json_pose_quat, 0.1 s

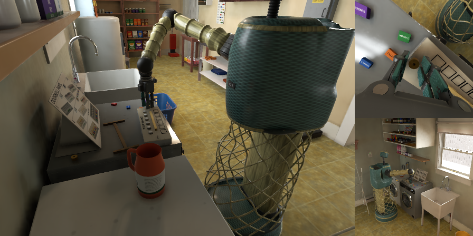R 552 -308 62, -1 -1 -100, -37 93 -1, 33. Base. Camera 718 813 573, -26 -84 -47, -96 29 1
{"arm": {"position": [0.552, -0.308, 0.062], "rotation": [0.003, 0.187, -0.982, 0.004], "gripper": 0.033}, "base": [0.000, 0.000, 0.000]}

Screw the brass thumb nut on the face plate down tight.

{"arm": {"rotation": [0.002, 0.397, -0.918, 0.004]}}
